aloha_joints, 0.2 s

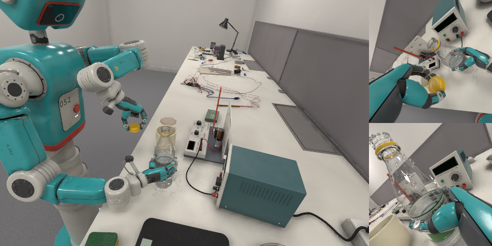R joints 16 14 -8 83 105 -42 -2, 402 -52 99, 8 100 -2, 100 -8 5, 52, tips 14 0 82, 13 63 82, 3 62 83, -8 63 80, -19 69 67. L joints 109 -2 -93 102 75 -110 132, 312 -51 201, 0 0 -100, -84 -54 0, 25, tips 11 -13 82, 16 -47 83, 4 -48 82, -6 -27 37, -14 -27 34. Torso joints 298. Camera 483 -479 493, -6 85 -52, 99 12 8
[1.907, -0.040, -1.623, 1.777, 1.306, -1.925, 2.307, 0.39, 0.011, -0.013, 0.082, 0.016, -0.047, 0.083, 0.004, -0.048, 0.082, -0.006, -0.027, 0.037, -0.014, -0.027, 0.034, 0.286, 0.248, -0.137, 1.456, 1.832, -0.740, -0.030, 0.83, 0.014, 0.000, 0.082, 0.013, 0.063, 0.082, 0.003, 0.062, 0.083, -0.008, 0.063, 0.080, -0.019, 0.069, 0.067, 0.298]

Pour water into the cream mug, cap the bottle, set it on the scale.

[1.992, -0.092, -1.586, 1.551, 1.392, -1.981, 2.265, 0.16, 0.012, -0.034, 0.076, 0.015, -0.036, 0.080, 0.004, -0.037, 0.078, -0.006, -0.027, 0.037, -0.014, -0.027, 0.034, 0.287, 0.247, -0.136, 1.453, 1.832, -0.741, -0.031, 0.59, 0.014, 0.046, 0.068, 0.013, 0.036, 0.079, 0.003, 0.044, 0.080, -0.008, 0.057, 0.080, -0.019, 0.069, 0.067, 0.298]
